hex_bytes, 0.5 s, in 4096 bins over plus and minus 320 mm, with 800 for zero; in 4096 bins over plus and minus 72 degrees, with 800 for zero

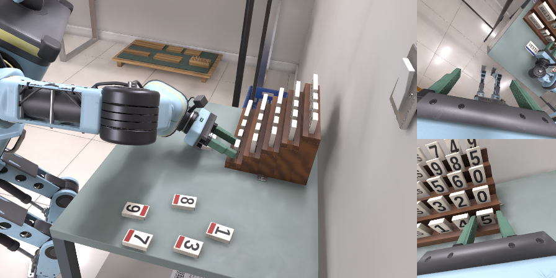R 109 550 752, 90 38 -23, -24 -1 -97, 43. L -115 210 1113, 0 100 0, 21 0 -98, 110. Base. Camera 594, 5 58 82, 100 -8 0

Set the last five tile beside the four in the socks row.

88D7FB6128008008009C6800800800800800800000800800800
